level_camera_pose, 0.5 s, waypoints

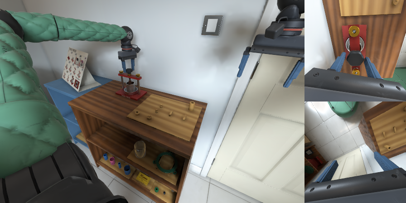R 349 151 376, 0 100 0, -74 0 68, 110. L -158 272 824, -1 100 -1, -70 -1 -71, 57. Camera 1261, 0 54 84, 100 0 0
R587538344500600500426500568110 L460568456499600499430499429057

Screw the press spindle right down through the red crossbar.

L460568456499600499401499485042
